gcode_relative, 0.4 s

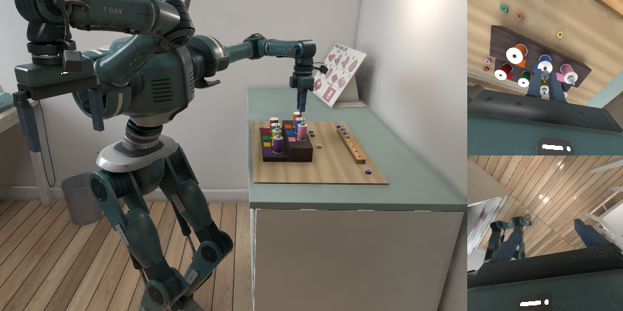R 340 -486 338, 0 0 -100, 0 -100 0, 110. L 330 430 159, 0 0 -100, 70 -71 0, 16. Base. Camera 934 -822 568, -54 74 -40, 81 59 0

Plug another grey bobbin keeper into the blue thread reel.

T2 G91 G1 X-0.5 Y0.1 Z-5.2 A0.0 B0.0 C0.0 S10.9
